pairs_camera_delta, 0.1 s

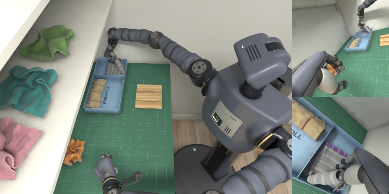R -213 -248 1441, 42 58 70, -90 18 39, 0, tips 14 39 125, 25 49 125, 8 52 126, -10 43 56, -22 41 51. L -147 288 891, 0 21 98, 56 81 -17, 24, tips 14 -27 124, 24 -66 125, 7 -66 125, -10 -40 66, -22 -40 59. Base. Camera 1840, 0 -63 -78

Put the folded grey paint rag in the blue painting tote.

R: position x=-7 y=+3 z=+4 rotation rx=+0.5 ry=-1.1 rz=+0.4 thumb thumb_x=+2 thumb_y=+17 thumb_z=-6 index index_x=-3 index_y=-8 index_z=-3 middle middle_x=-2 middle_y=-8 middle_z=-4 ring ring_x=+0 ring_y=+0 ring_z=+0 little little_x=+0 little_y=+0 little_z=+0 | L: position x=+0 y=+0 z=+0 grip=+1 thumb thumb_x=+0 thumb_y=-1 thumb_z=+0 index index_x=+0 index_y=+0 index_z=+0 middle middle_x=+0 middle_y=+0 middle_z=+0 little little_x=+0 little_y=+0 little_z=-1 | base forward=+0 left=+0 turn_left=+0.0
